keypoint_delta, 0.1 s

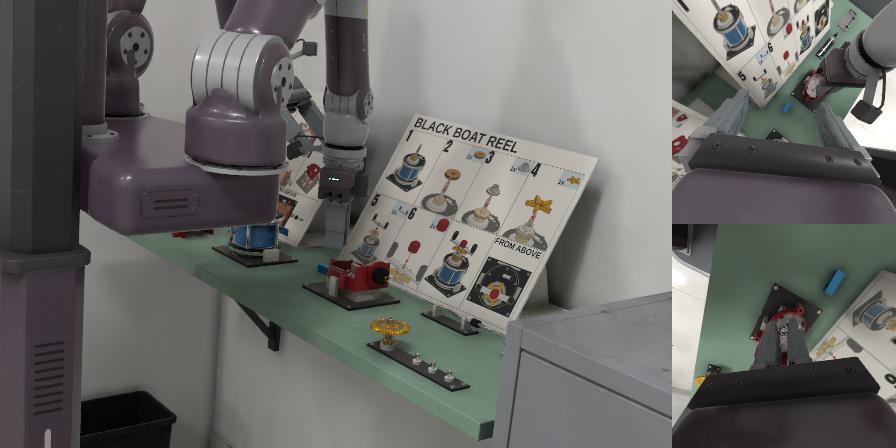R 36 422 1614, 0 100 2, 25 -2 97, 15. L -10 293 1759, 64 71 -29, -40 -1 -92, 94. Base. Camera 511, 2 24 97, 100 -8 0

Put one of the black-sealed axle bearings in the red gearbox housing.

R528485488502499513501500483 L500500500 B500500500
